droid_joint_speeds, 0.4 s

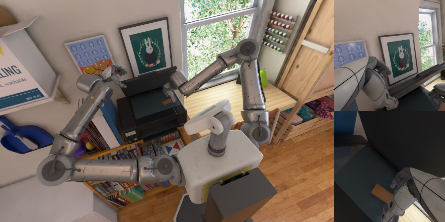R joints 131 47 -101 125 83 -61 98, 544 41 1213, 0 0 -100, 98 19 0, 31, tips 14 18 123, 16 83 125, 7 47 80, -11 43 71. L joints 114 101 -76 120 108 -42 48, 570 272 1429, 28 -55 -79, -89 16 -43, 69, tips 12 -9 134, 25 -94 135, 6 -94 135, -11 -95 131. Torso joints 731. Camera -232 241 1895, 70 -15 -70, -32 -94 -11

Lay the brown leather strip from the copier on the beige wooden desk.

[-0.08, -0.03, -0.04, 0.04, -0.14, 0.01, 0.10, 0.70, 0.000, 0.000, 0.000, 0.000, 0.000, 0.000, 0.000, 0.000, 0.000, 0.000, 0.000, 0.000, 0.00, 0.00, 0.00, 0.00, 0.00, 0.00, 0.00, 0.35, 0.000, 0.000, 0.000, 0.000, 0.000, 0.000, 0.000, 0.000, 0.000, 0.000, 0.000, 0.000, 0.000]
